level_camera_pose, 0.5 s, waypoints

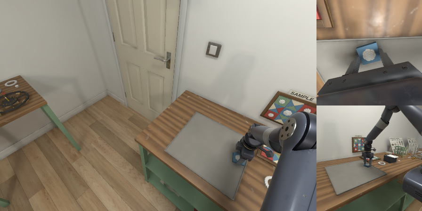R 444 745 356, -1 100 -4, -40 -4 -92, 57. Base. Camera 771, 0 70 72, 100 0 0
R611686339499600496460496408057 B500500500

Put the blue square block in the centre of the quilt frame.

R612680339499600497460497408052
